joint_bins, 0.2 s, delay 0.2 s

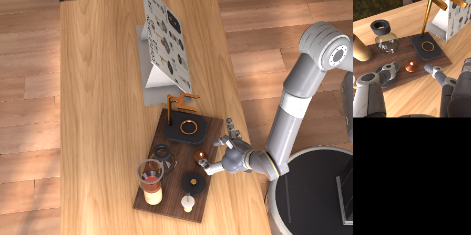R joints -20 45 19 118 102 -70 82, 603 152 113, 64 -45 -62, -57 -82 1, 64, tips 0 -44 176, 30 125 157, 0 43 178, -30 125 157. Torso joints 858. Camera 666 989 1648, 3 -54 -84, -100 -4 -1

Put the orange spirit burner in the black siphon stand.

127 128 127 128 128 127 130 107 128 128 128 128 128 128 128 128 128 128 128 128 128
